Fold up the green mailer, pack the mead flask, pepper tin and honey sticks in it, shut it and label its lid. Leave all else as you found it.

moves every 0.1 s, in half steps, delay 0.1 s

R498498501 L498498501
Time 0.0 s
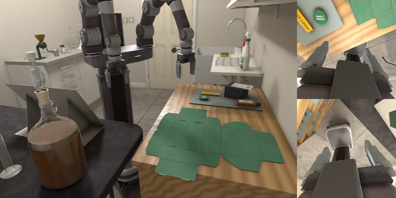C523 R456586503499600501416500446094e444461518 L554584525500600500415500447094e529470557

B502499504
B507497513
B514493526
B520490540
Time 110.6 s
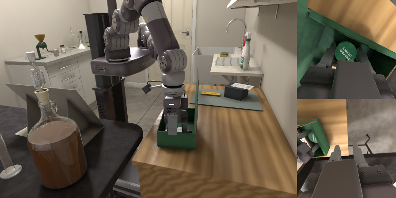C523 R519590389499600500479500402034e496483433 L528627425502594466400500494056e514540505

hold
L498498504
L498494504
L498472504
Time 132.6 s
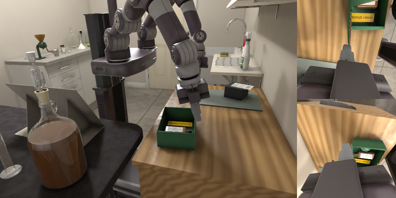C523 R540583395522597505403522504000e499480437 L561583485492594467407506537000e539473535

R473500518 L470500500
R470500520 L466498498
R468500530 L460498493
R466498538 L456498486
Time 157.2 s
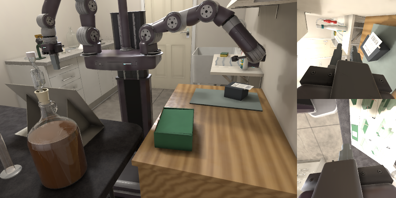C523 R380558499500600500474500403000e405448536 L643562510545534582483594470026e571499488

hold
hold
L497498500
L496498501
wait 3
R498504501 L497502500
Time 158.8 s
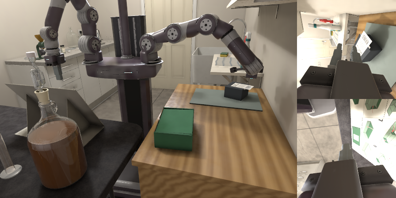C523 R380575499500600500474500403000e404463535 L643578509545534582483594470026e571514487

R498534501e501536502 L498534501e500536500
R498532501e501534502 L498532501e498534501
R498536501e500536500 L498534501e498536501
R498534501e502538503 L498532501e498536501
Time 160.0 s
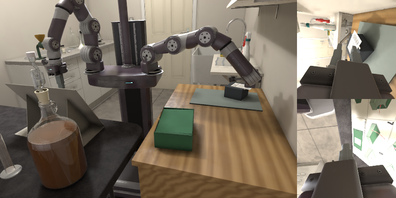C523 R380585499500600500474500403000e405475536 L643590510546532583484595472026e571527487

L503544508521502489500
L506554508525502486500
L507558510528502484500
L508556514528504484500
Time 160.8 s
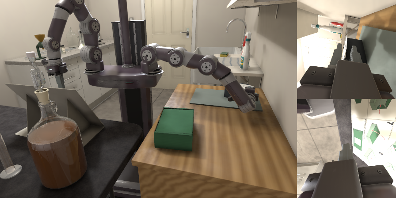C523 R381585499500600500474500403000e405475536 L649608519550500587500600499026e575561491

L518498534
L511498524
L504498512
L501498504
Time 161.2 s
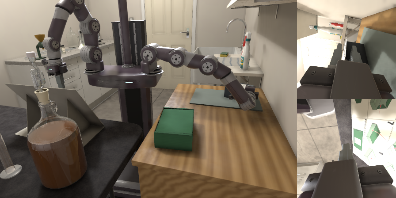C523 R380585499500600500474500403000e405475536 L652608525550501587500600499026e577562494

hold
hold
L498498501500500500474
hold
hold
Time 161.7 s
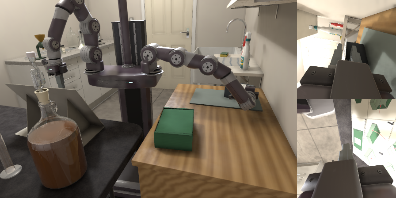C523 R380585499500600500474500403000e405475536 L652608525550500587500600499004e577562494

hold
L497498500
L497482500
L497462500
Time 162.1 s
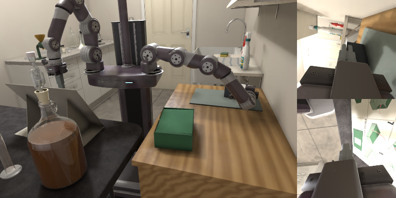C523 R381585499500600500474500403000e405475536 L652608525550501587500600499004e577560494

L497438500
L495426494500504500500
L485436477502516499500
L471454459502526499500
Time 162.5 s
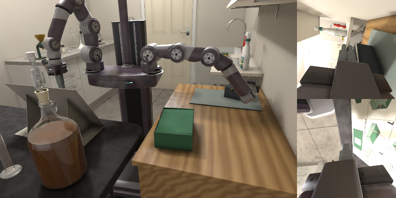C523 R380585499500600500474500403000e405475536 L652595523553500585500600499004e577543493

L465474448500532500500
L463488445500534500500
L465494444500534500500
L466496446500534500500
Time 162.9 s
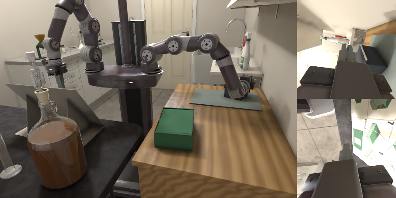C523 R380585499500600500474500403000e405475536 L645590512572500569500600500004e571530488

L466496446500536500500
L465494444500536500500
L465494444500536500500
L466496446500536500500
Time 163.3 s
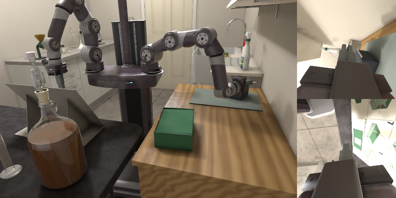C523 R380585499500600500474500403000e405475536 L637589499588500547500600500004e566524484

L466496446500536500500
L466494446499536498500
L466494446499536498500
L466496446500536500500
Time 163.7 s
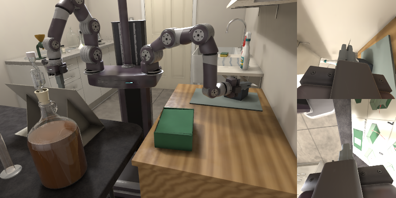C523 R380585499500600500474500403000e405475536 L630589487598500522500600500004e562521482

L465496444500538500500
L465494444500538500500
L467494444500536500500
L467496444499536498500
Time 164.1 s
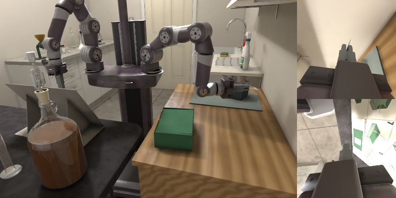C523 R380585499500600500474500403000e405475536 L622588475600501495499600500004e560519481

L465496444500538497500
L465494444500538500500
L466494443500538500500
L466494446500538500500
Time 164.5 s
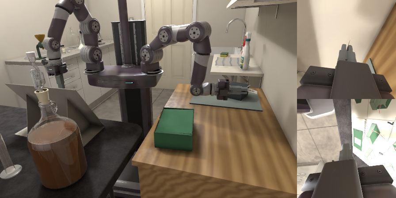C523 R380585499500600500474500403000e405475536 L615587463595500469499600500004e559519482

L468494452499534498500
L472496456499530498500
L479498466500524500500
L486496475500516500500
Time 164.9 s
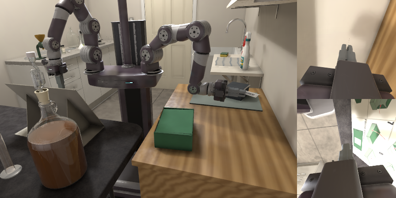C523 R380585499500600500474500403000e405475536 L608587452584500446499600500004e559518483

L490496487499510498500
hold
L498498501502500499500
hold
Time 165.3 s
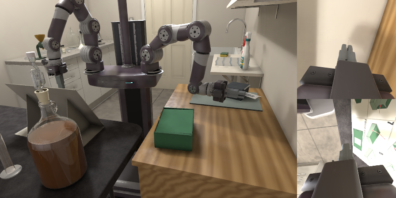C523 R380585499500600500474500403000e405475536 L607586450582500443500600499004e560519483

L500498500500500500500
hold
L499498498
L496498495 B499500502
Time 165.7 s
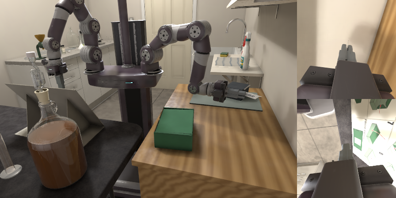C523 R380585499500600500474500403000e405475536 L607587450582500443500600500004e560518483

L495498494500502500500 B499500503
L494496492 B499499504
L490496487500502500500 B499499506
Re500502500 L487498483500502500500e497500482 B498499507
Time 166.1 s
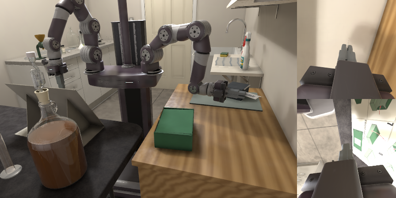C523 R381585499500600500475500403000e405475536 L607586450582500443500600500004e559518483

L487498480500504500500 B498499508
L486500478500504500500 B498499509
L483498475500504500500 B497499510
L484498472500506500500 B497499511
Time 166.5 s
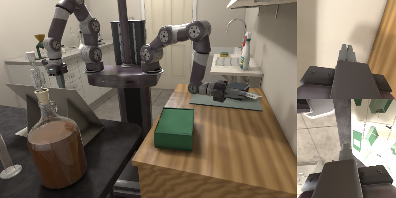C523 R382585498500600500478500403000e405475536 L607587450582500443500600500004e559518483

L481496469500506500500 B497499513
L479498466500506500500 B496498514
L476498463500506500500 B496498514
L476498463499506498500 B496498515
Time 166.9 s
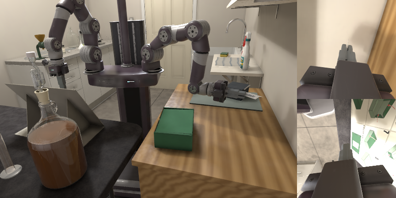C523 R384585496500600500482500402000e406475535 L607587449582500443500600500004e557518484

L476498458500508500500 B496498517
L474498457500508500500 B495498518
L472496453500508500500 B495498518
L471498452500508500500 B495498519
